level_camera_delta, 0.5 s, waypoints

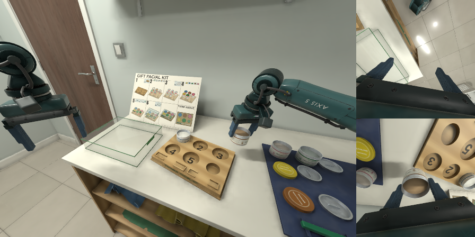R 241 284 388, -1 98 21, -100 0 -8, 64. L -346 227 283, 0 100 0, -87 -1 -49, 110. Base. Camera 402, 0 49 87, 100 0 0

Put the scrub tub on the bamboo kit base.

R364511536500470500492 L500500500500500500500 B500500500
